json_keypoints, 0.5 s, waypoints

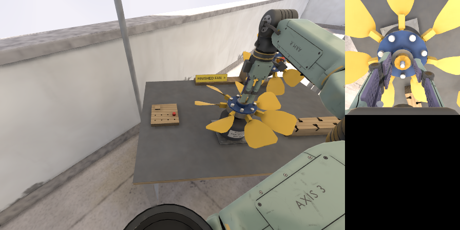R 685 -337 229, -1 1 -100, 97 -26 -1, 42. Base. Camera 239 -6 559, 72 -5 -69, -7 -100 0
{"arm": {"points": [685.3, -338.2, 349.0, 654.7, -329.4, 229.2, 714.6, -345.4, 228.8]}, "base": [0.0, 0.0, 0.000]}

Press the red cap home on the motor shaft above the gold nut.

{"arm": {"points": [726.1, -240.9, 361.8, 700.9, -237.2, 241.9, 750.6, -243.9, 241.7]}, "base": [0.2, -0.5, 0.000]}
